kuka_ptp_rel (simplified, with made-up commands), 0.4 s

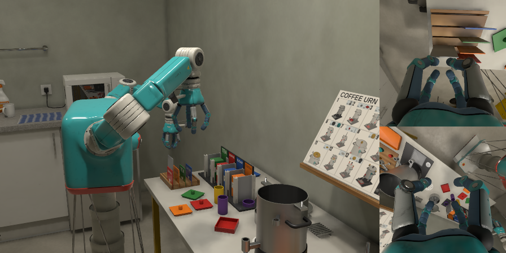R joints 110 99 -69 112 125 -114 -45, 312 -392 478, 0 0 -100, 0 100 0, 60, tips 0 -37 123, 36 0 123, 0 36 123, -36 0 123. L joints 58 94 -65 127 -87 77 15, 336 392 185, -3 0 -100, 85 -52 -3, 23, tips 0 18 123, 19 0 123, 0 -18 123, -19 0 123. Torso joints 455. Base. Camera 104 -1593 784, 16 96 -24, 98 -17 -2

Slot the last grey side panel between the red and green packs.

R: GRIP(59.5)
L: PTP_REL {A1 -0.25, A2 0.44, A3 0.03, A4 0.28, A5 0.16, A6 -0.34, A7 -1.29}
L: GRIP(23.4)
